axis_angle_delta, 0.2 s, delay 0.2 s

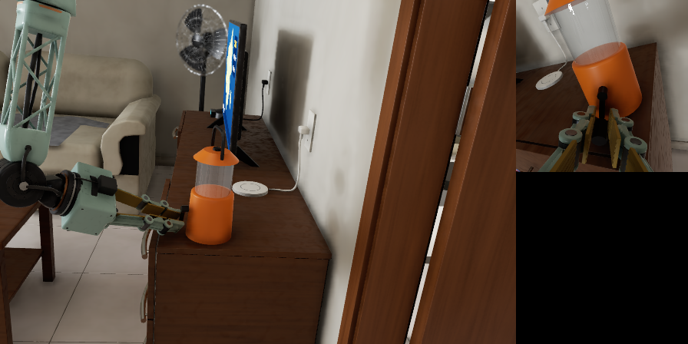R 513 655 42, 80 44 -40, 25 -86 -46, 21. Camera 575 -318 505, 12 94 -32, 99 -10 10

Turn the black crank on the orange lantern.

position: -0.3 1.1 1.0; rotation: 0.96 0.27 0.03 26.0; gripper: 1.6
